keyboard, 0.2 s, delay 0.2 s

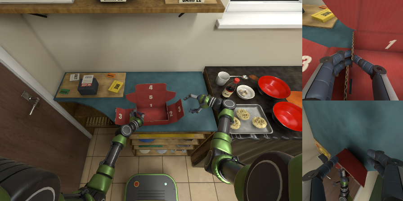R 251 807 488, -62 75 24, 50 61 -62, 69, tips 0 -44 145, 12 42 146, -12 43 147. L -101 869 460, -9 56 82, 100 4 8, 0, tips 0 6 143, 12 -8 146, -12 -7 146. Base. Head 0 57. Camera 906, 0 84 54, 100 0 0

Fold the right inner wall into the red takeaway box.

R> a13 f17 s4
